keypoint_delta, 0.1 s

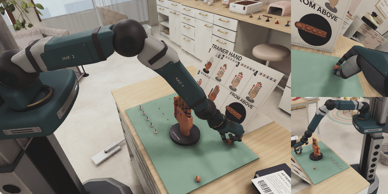R 273 658 553, 2 99 14, 99 0 -16, 5, tips 15 32 124, 16 60 126, 6 44 73. Base. Camera 685, -7 58 81, 99 12 0

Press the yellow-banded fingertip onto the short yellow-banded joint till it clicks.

R500499500505500499496500501t501511497i502489497m500500497 B500500500
